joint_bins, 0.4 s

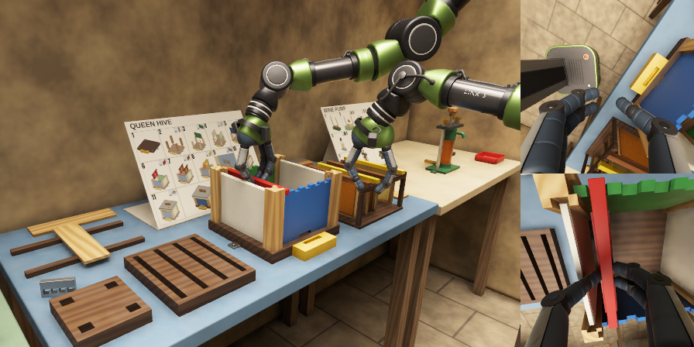R joints -22 36 43 25 -51 135, 648 44 164, -4 -7 -100, -55 -83 8, 15, tips 0 -16 145, 12 16 146, -12 16 146. L joints -35 -13 110 -20 -66 -150, 380 52 178, -6 5 -100, 99 -13 -6, 24, tips 0 21 145, 12 -20 147, -12 -20 147. Torso joints 815. Base. Camera 427 930 455, 22 -93 -29, -97 -24 3

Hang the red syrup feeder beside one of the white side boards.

128 121 153 123 112 137 33 128 126 128 128 129 128 128 129 128 128 128 128 128 128 128 49 128 128 128 128 128 128 128 128 128 128 128 128 128
